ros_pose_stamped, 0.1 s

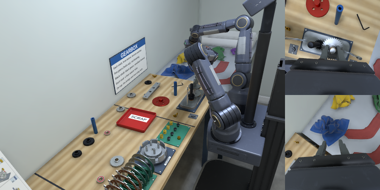R 495 -451 205, 36 -43 -83, -77 -64 0, 41. L 337 -125 112, 40 8 -91, 19 -98 -1, 25. Base. Camera -96 1165 860, 47 -71 -52, -86 -51 -9
right_pose: {position: {x: 0.4948, y: -0.4508, z: 0.2055}, orientation: {x: 0.866, y: -0.405, z: 0.265, w: 0.124}}
right_gripper: {position: 0.0413}
left_pose: {position: {x: 0.3368, y: -0.1255, z: 0.1123}, orientation: {x: -0.974, y: -0.090, z: -0.206, w: 0.022}}
left_gripper: {position: 0.0249}
base: {forward: 0.0000, left: 0.0000, turn_left: 0.000}

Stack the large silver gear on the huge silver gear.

right_pose: {position: {x: 0.4947, y: -0.4508, z: 0.2054}, orientation: {x: 0.866, y: -0.405, z: 0.265, w: 0.124}}
left_pose: {position: {x: 0.3360, y: -0.1256, z: 0.0857}, orientation: {x: -0.974, y: -0.090, z: -0.207, w: 0.021}}
left_gripper: {position: 0.0012}
